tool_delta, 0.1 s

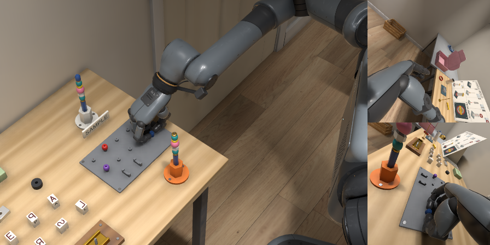R -83 1091 854, 0 100 0, -81 0 -58, 2, tips 17 32 107, 25 58 108, 6 44 74, -13 40 66. L 48 756 215, -85 27 46, 34 -39 86, 96, tips 17 13 122, 29 -106 123, 6 -107 125, -18 -107 121. Base. Camera 1099, 0 77 63, 100 0 0

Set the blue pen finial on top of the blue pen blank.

R500500498500500500498t501504499i500496499m500500497r500500497 L500500500 B500500500
